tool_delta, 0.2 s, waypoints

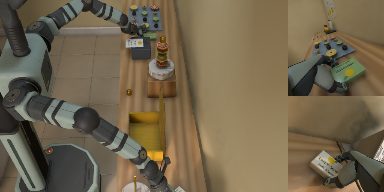R 121 1205 549, 16 98 14, 65 1 -76, 52, tips 13 7 105, 20 72 106, 6 71 105, -9 34 55. L 7 1202 1604, 56 83 4, 8 0 -100, 52, tips 13 -6 104, 20 -70 105, 5 -70 105, -8 -34 56. Base. Camera 1219, 0 74 68, 100 0 0

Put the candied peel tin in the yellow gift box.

R500500501500500502480t502527495i499489498m499490497r500500497 L500500499500500500485t502482498i499508500m500506498r500500498
